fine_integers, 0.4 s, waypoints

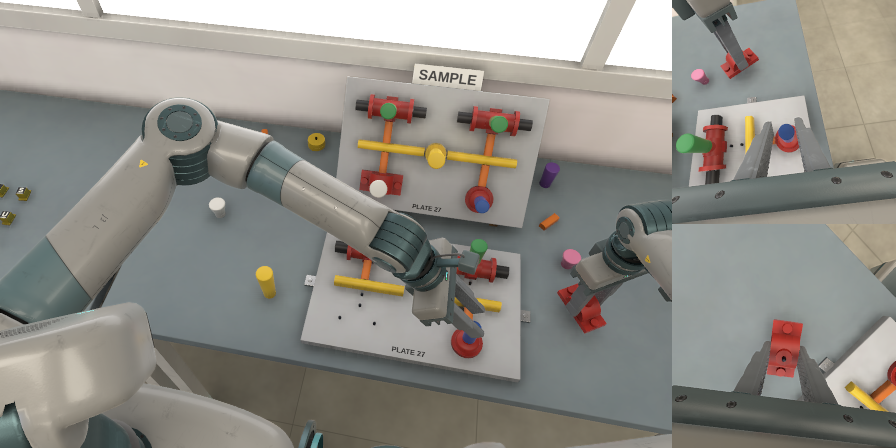R 514 -577 61, 0 0 -100, -51 86 0, 39. L 418 -367 121, 0 -59 -81, -100 1 0, 34. Base. Camera 14 -218 964, 55 12 -83, 18 -98 -2
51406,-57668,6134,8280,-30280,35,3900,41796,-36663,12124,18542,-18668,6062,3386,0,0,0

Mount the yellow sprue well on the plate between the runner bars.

51187,-44854,8368,12733,-28632,43,2901,48034,-21533,12531,21232,-16392,6792,3386,-8,12,3
